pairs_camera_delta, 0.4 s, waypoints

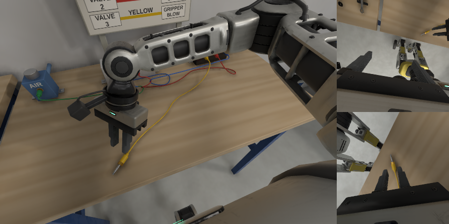R -122 81 385, -18 83 53, -87 -38 30, 26. L -315 67 50, 0 62 78, 94 -27 21, 110. Base. Head -20 52. Camera 432, 0 -62 -78

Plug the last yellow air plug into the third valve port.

R: position x=-6 y=+13 z=+3 rotation rx=-0.4 ry=-0.5 rz=-0.7 | L: position x=+0 y=+0 z=+0 | base forward=+0 left=+0 turn_left=+0.0
